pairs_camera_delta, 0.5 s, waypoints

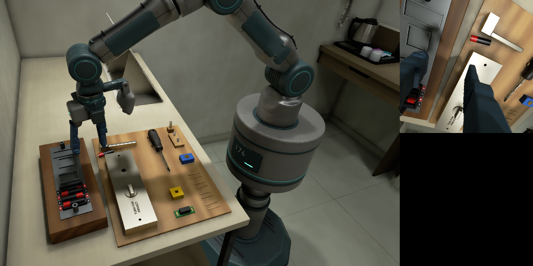R -290 28 837, -6 78 62, 84 -30 45, 60. Base. Camera 658, 11 -80 -59

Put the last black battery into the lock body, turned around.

position x=+14 y=+0 z=+81 rotation rx=+1.7 ry=-1.2 rz=-3.0 | base forward=+0 left=+0 turn_left=+0.0
